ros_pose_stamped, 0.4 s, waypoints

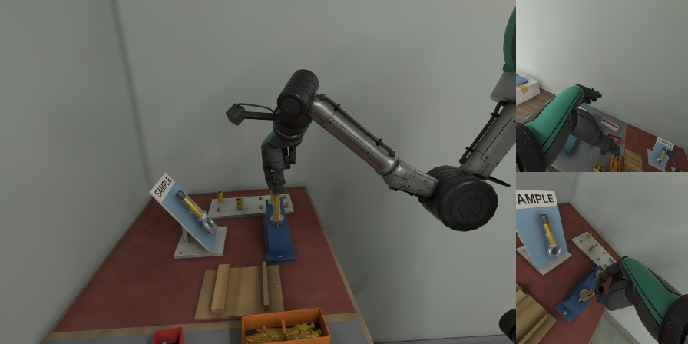R 469 -359 153, 1 -1 -100, 18 -98 1, 3, tips 9 34 124, 21 58 126, 6 44 70, -10 42 62, -21 41 55. L 393 118 569, 49 -63 -60, -82 -56 -8, 96, tips 15 12 123, 21 -106 124, 4 -106 125, -13 -107 122, -28 -104 102. Base. Camera 531 255 398, -4 -94 -33, -100 7 -7
right_pose: {position: {x: 0.4693, y: -0.3593, z: 0.1535}, orientation: {x: 0.996, y: 0.089, z: 0.005, w: 0.005}}
right_gripper: {position: 0.0026}
right_thumb: {thumb_x: 0.0088, thumb_y: 0.0337, thumb_z: 0.1245}
right_index: {index_x: 0.0211, index_y: 0.0583, index_z: 0.1258}
right_middle: {middle_x: 0.0061, middle_y: 0.0443, middle_z: 0.0698}
right_ring: {ring_x: -0.0097, ring_y: 0.0422, ring_z: 0.0621}
right_little: {little_x: -0.0211, little_y: 0.0407, little_z: 0.0555}
left_pose: {position: {x: 0.3934, y: 0.1178, z: 0.5686}, orientation: {x: 0.782, y: -0.434, z: 0.411, w: 0.175}}
left_gripper: {position: 0.0960}
left_thumb: {thumb_x: 0.0150, thumb_y: 0.0120, thumb_z: 0.1231}
left_index: {index_x: 0.0211, index_y: -0.1057, index_z: 0.1242}
left_middle: {middle_x: 0.0040, middle_y: -0.1062, middle_z: 0.1253}
left_ring: {ring_x: -0.0126, ring_y: -0.1069, ring_z: 0.1215}
left_little: {little_x: -0.0281, little_y: -0.1044, little_z: 0.1022}
base: {forward: 0.0000, left: 0.0000, turn_left: 0.000}

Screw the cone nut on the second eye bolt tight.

right_pose: {position: {x: 0.4692, y: -0.3593, z: 0.1537}, orientation: {x: 0.996, y: 0.089, z: 0.005, w: 0.005}}
right_gripper: {position: 0.0000}
right_thumb: {thumb_x: 0.0188, thumb_y: 0.0427, thumb_z: 0.1215}
right_index: {index_x: 0.0182, index_y: 0.0504, index_z: 0.1227}
right_middle: {middle_x: 0.0061, middle_y: 0.0442, middle_z: 0.0698}
right_ring: {ring_x: -0.0097, ring_y: 0.0422, ring_z: 0.0622}
right_little: {little_x: -0.0208, little_y: 0.0408, little_z: 0.0554}
left_pose: {position: {x: 0.3932, y: 0.1178, z: 0.5687}, orientation: {x: 0.782, y: -0.434, z: 0.411, w: 0.175}}
base: {forward: 0.0001, left: -0.0001, turn_left: 0.000}
